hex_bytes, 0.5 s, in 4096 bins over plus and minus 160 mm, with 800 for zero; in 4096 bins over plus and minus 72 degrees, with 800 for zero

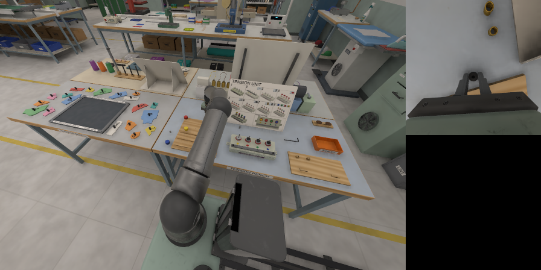R 46 722 776, 0 100 0, 87 0 -49, 22. Base. Camera 736, 0 77 64, 100 0 0

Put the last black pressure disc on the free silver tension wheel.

6EDA9B59F800800800DA7800800800
